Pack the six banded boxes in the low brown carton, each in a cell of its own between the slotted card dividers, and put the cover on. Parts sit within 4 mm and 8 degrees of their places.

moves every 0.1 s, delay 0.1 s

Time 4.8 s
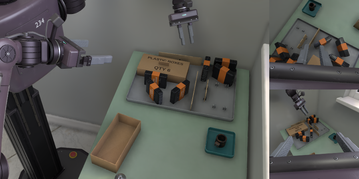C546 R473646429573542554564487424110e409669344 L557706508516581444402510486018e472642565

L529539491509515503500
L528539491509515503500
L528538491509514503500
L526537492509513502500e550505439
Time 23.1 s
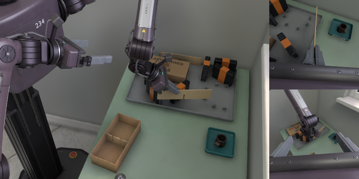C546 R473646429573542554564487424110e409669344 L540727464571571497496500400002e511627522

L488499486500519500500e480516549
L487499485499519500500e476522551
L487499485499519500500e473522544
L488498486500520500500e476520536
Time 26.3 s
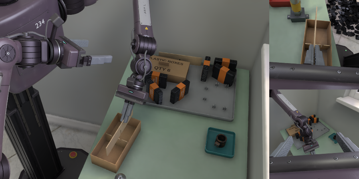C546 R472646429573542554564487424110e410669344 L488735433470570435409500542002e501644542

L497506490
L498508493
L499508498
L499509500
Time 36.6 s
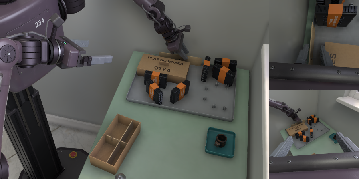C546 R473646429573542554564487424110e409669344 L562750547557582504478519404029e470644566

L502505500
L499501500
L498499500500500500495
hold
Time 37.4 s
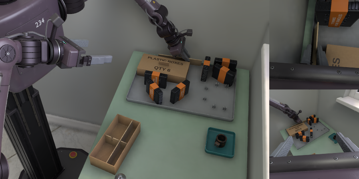C546 R473646429573542554564487424110e409669344 L564754547556583504478520404009e473643565

L498498500500500499497
hold
L499499500500500500497
hold
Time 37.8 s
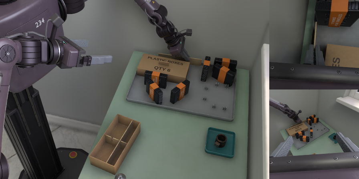C546 R472646429573542554564487424110e409669344 L564753547557582504479520404003e473643565

L499496499
L498483499500500500504e493496504
L498467499e484493508
L495455496500502500500e475494511
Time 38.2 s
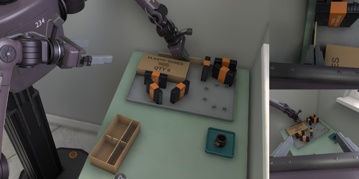C546 R473646429573542554564487424110e409669344 L564749547557582504479519404002e469641567

L492451488500505500500
L486461475499510501500
L480475463499515502500
L477488457499518502500e490498502
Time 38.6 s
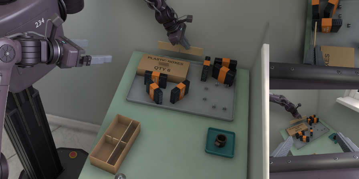C546 R472646429573542554564487424110e409669344 L559731539556583497468518407002e458639570

L475497455499519503500e496502501
L474500455499519503500
L474501456499519502500
L473501456498519502500
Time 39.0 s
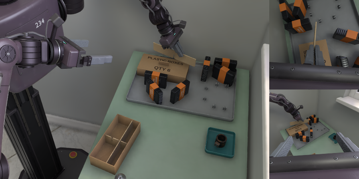C546 R473646429573542554564487424110e409669344 L549729519549585481442516420002e457638570

L473500456498518502500e507502499
L473500456499518502500e511503497
L473500456499519502500e515500496
L472501457499519502500e517501495
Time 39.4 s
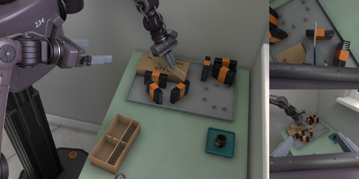C546 R472646429573542554564487424110e409669344 L537730500539586467421513440002e461638570

L472500456498519502500e519502494
L471500457498518502500e521504493
L470500458499518502500e523505491
L469500458499519502500
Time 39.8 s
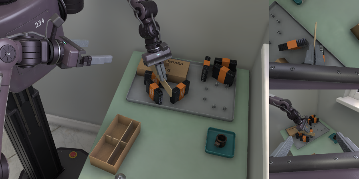C546 R473646429573542554564487424110e409669344 L525730480525586455407509464002e469640567

L467500458499519502500
L466500458499519502500
L465500459499518502500
L462500459499518503500
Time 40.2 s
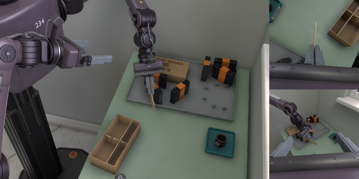C546 R473646429573542554564487424110e409669344 L511731461508586449400506493002e482641560

L459500460499519502500
L458499462499518502500
L457500463499517502500e533506468
L457501465499517502500e532506463
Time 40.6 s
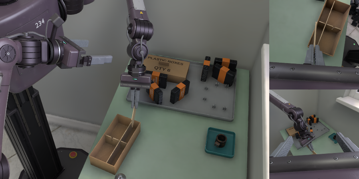C546 R473646429573542554564487424110e409669344 L494731444491585448402502521002e496645547

L460502467499516502500e530505461
L468507475499512502500
L479510484499508501500
L489508493
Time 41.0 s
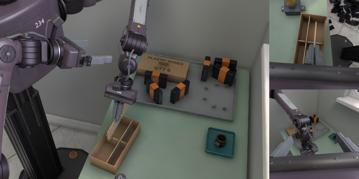C546 R473646429573542554564487424110e409669344 L479734431477584451409500541002e506648533

hold
hold
hold
hold
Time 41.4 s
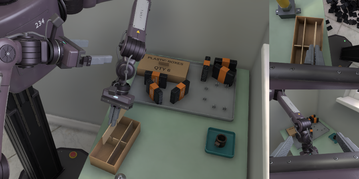C546 R472646429573542554564487424110e409669344 L477735430476584451410500543002e507648532

hold
L500499499
hold
hold
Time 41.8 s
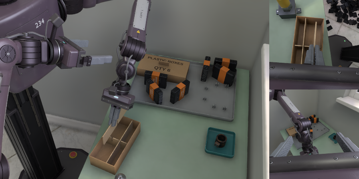C546 R473646429573542554564487424110e409669344 L477735430476584451410500543002e507648532

hold
L494500489
L489500478
L488500474500500499500
L489500475
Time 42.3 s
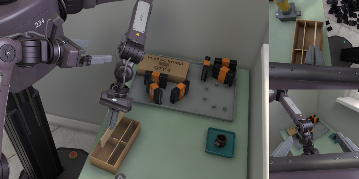C546 R473646429573542554564487424110e409669344 L475735424476584451410500543002e510650524

L493502485
L496504497
L498506502
L500508502
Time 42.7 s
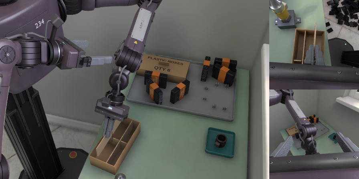C546 R472646429573542554564487424110e409669344 L472737418477584451410500543002e512652519

L500509500
L499511500
L498515500
L499519500
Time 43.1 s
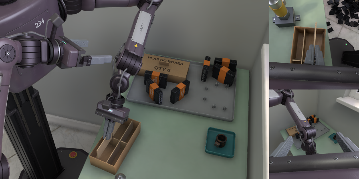C546 R473646429573542554564487424110e409669344 L473742418477584451410500543002e512655518

L499521500
L499522501
L499518501
L499511500
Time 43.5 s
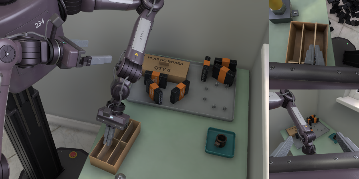C546 R472646429573542554564487424110e409669344 L472751418477584451410500543002e511659516

L499505500
hold
hold
L499500501500500500510
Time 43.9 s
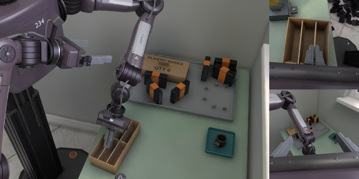C546 R472646429573542554564487424110e409669344 L472753418477584450410501543002e511660516

hold
hold
hold
hold
hold
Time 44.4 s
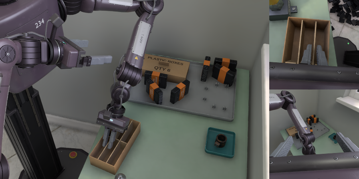C546 R473646429573542554564487424110e409669344 L472754418477584450410501543012e511660516

hold
hold
hold
hold
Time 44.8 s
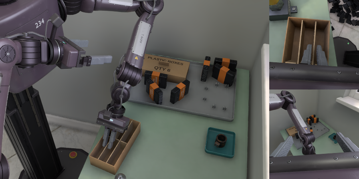C546 R472646429573542554564487424110e409669344 L472753418477584450410500543012e511660516

L499484500e503489499
L501468501500499500528e503482505
L508461505500495499500
L515462510500490499500
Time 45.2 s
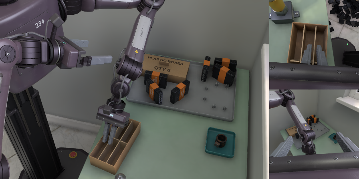C546 R473646429573542554564487424110e410669344 L474742419479584450408501540012e511654520

L521473513500485499500
L525488516500483498500
L527496516499482498500
L527499516499482498500
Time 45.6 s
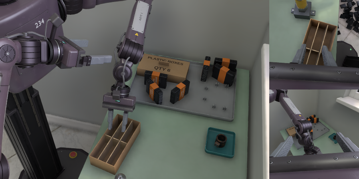C546 R472646429573542554564487424110e409669344 L485735426494584446401503515040e507650532

L527500517499482498500
L527500517499482498500
L526500518500481498500
L526499518500481498500
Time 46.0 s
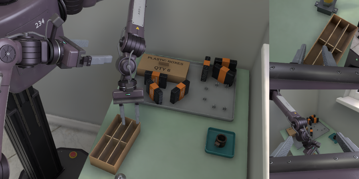C546 R473646429573542554564487424110e409669344 L498735434512583446401506487040e501648541

L526499518499482498500
L525499518499482498500
L524499519499482497500
L524499519500482497500
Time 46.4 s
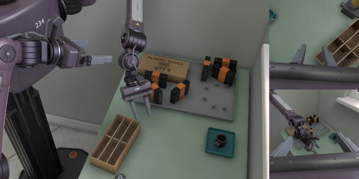C546 R473646429573542554564487424110e409669344 L510735442530582450409509460040e496647547

L523500520500482498500
L522499520499481498500
L521499521499481498500
L521499522500482498500
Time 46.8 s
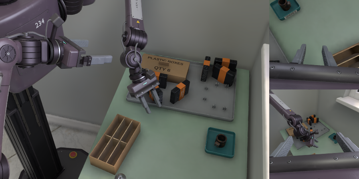C546 R473646429573542554564487424110e409669344 L520735451545580460424510435040e493646550

L520499522500482498500
L519499522499482498500
L519499522499482498500
L518499522500482498500
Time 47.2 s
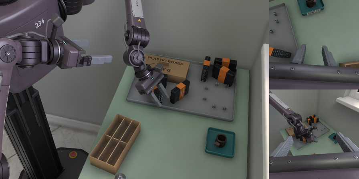C546 R473646429573542554564487424110e409669344 L530735461556579474445511417040e492646552

L517499523500482498500
L517499523500481497500
L516499524500481497500
L515499524499482498500e507498492
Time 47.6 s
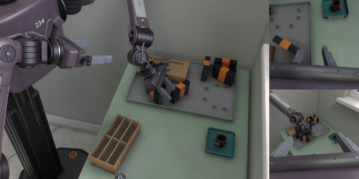C546 R473646429573542554564487424110e409669344 L537735472564576491472512405040e493646551

L516499524499482498500e508499491
L516498523500481498500
L515500524500481499500
L516499523499482498500
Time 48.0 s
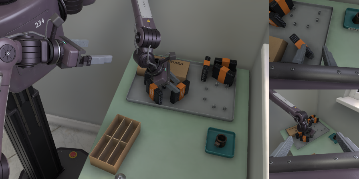C546 R473646429573542554564487424110e409669344 L545734482566575508500511401040e497646547

L516500524499482498500
L516499524500481498500
L516499523500481498500
L516499522499481498500
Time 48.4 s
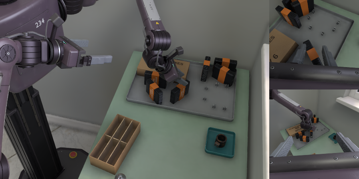C546 R473646429573542554564487424110e409669344 L553735493563573526528510404040e500648542

L516499522499481498500
L516499522500482498500
L516499522500482498500
L516498522499482498500
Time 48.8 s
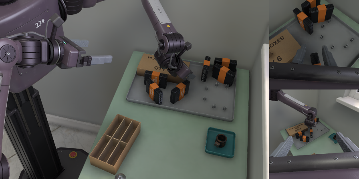C546 R473646429573542554564487424110e409669344 L561735503555572542554508416040e504650537

L517498521499482498500e509500484
L517499521500482498500e512495480
L517498520500481498500e512496479
L516498521500481498500e511497478
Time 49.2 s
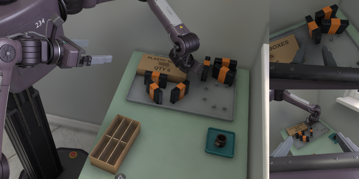C546 R473646429573542554564487424110e409669344 L569735513543571556576505435040e508649530

L516499521499482498500e510497477
L517499520499482498500
L516500520499482498500
L514503519500483498500
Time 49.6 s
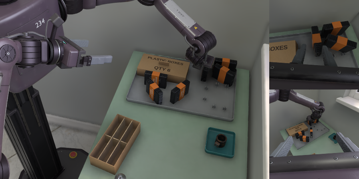C546 R473646429573542554564487424110e409669344 L577735522528571565591502459040e511649521

L511506515500487498500
L507508510500491499500
L503505505500495499500
hold
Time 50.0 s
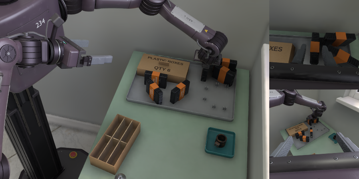C546 R473646429573542554564487424110e409669344 L581739527518571568596501474040e513653513

hold
hold
hold
hold
L498498500
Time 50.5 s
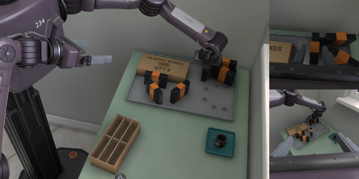C546 R473646429573542554564487424110e409669344 L581738527519570568596500473040e513653513

hold
hold
hold
L500504505
L503509509
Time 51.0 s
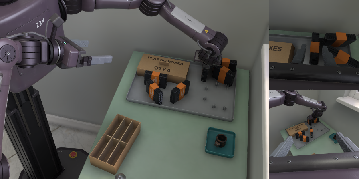C546 R473646429573542554564487424110e409669344 L581738527519571568596500473040e513654513

L502513509499500500500
L500514507499500500496
L500509504
L499504502
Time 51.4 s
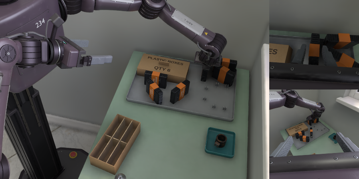C546 R473646429573542554564487424110e409669344 L583745531518571568596500474040e513657511

hold
L498499500500500499496
hold
L498499500500500500496
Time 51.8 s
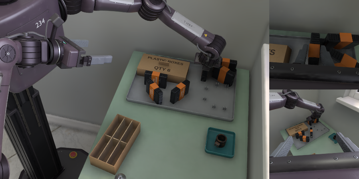C546 R473646429573542554564487424110e409669344 L583746531519571568596500474032e513657511

hold
L498498500500500500496
hold
hold
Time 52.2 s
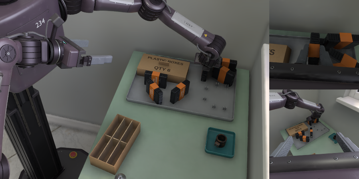C546 R473646429573542554564487424110e409669344 L583746532519571568596500474027e513657511

hold
L497498500500500500496
hold
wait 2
L498482499
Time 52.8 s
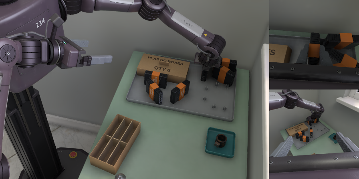C546 R473646429573542554564487424110e409669344 L583746532518571568596500474027e513657511

L497466498500501500500
L493458494500506499500
L489459488500511499500e495473529
L486471484499515499500e492478527
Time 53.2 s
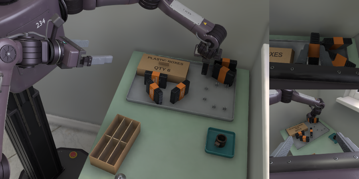C546 R473646429573542554564487424110e409669344 L581729528526571565594499465027e511646523

L484484480499517500500e491487526
L483492478499518500500e490493522
L484496478499518499500
L484497479499518499500
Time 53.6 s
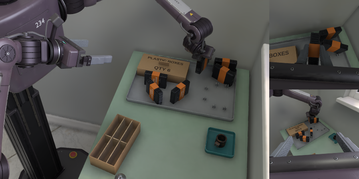C546 R473646429573542554564487424110e409669344 L574725519543572555580497441027e506642535

L484496478498519499500
L484496478498519499500
L483496478499518499500
L483496477499518499500
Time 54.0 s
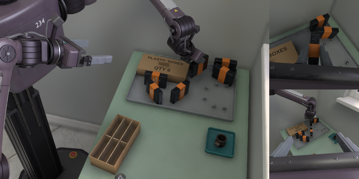C546 R472646429573542554564487424110e409669344 L568724510557572539560495420027e499642544

L484496477498519499500
L484496478498519499500
L483496478499519499500
L483497477499519499500
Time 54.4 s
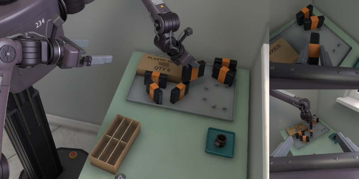C546 R473646429573542554564487424110e409669344 L561722499567572519535493406027e491642553

L484497477498518499500
L484496477498518500500
L483496477499519499500
L483496477499519499500
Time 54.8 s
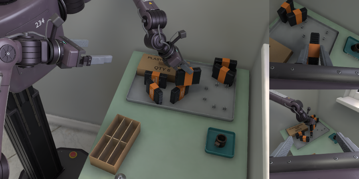C546 R473646429573542554564487424110e409669344 L554721489570571498507490401027e482642560

L483496477499519499500
L483496477498519499500e485501508
L483496477498519499500e487502507
L483495476498519499500e491500504
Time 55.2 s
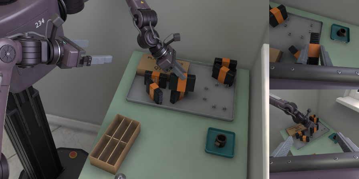C546 R473646429573542554564487424110e409669344 L547720479567570476478488403027e475642564

L483496477499519499500e494500503
L482497477499519499500
L482496478499518499500
L481496478499518499500
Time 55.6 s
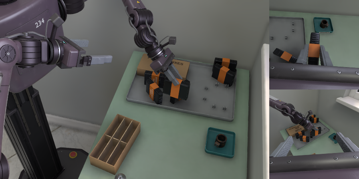C546 R473646429573542554564487424110e409669344 L540719468559569457452487413027e473642565

L481496478498519499500
L480496478498519499500
L479496478499519499500
L479496478499518499500
